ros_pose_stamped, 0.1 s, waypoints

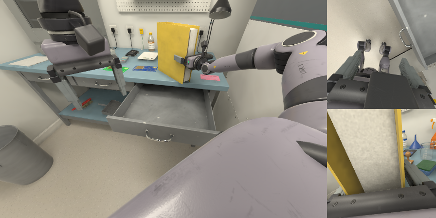R 651 -544 1028, 100 -4 -1, -4 -100 -2, 94. L 401 -47 1082, 0 0 -100, 0 -100 0, 94. Camera 127 -47 1244, 61 -42 -67, -56 -83 0
right_pose: {position: {x: 0.6513, y: -0.5442, z: 1.0280}, orientation: {x: 0.710, y: -0.022, z: 0.704, w: 0.009}}
right_gripper: {position: 0.0940}
left_pose: {position: {x: 0.4010, y: -0.0465, z: 1.0821}, orientation: {x: -1.000, y: -0.001, z: 0.000, w: 0.000}}
left_gripper: {position: 0.0940}

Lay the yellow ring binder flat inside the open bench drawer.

right_pose: {position: {x: 0.6543, y: -0.5442, z: 1.0286}, orientation: {x: 0.713, y: -0.023, z: 0.701, w: 0.012}}
